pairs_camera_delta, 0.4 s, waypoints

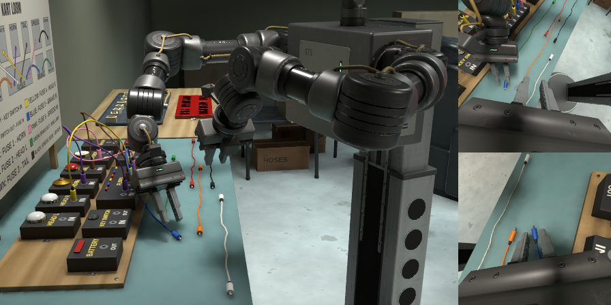R -128 144 1183, 35 89 -28, -84 17 -51, 23. L -29 12 1155, -22 55 80, 93 -12 34, 23. Base. Camera 536, -1 -95 -30

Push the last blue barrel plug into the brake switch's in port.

R: position x=+6 y=+30 z=+3 rotation rx=+0.0 ry=+1.0 rz=+0.3 | L: position x=+0 y=+0 z=+0
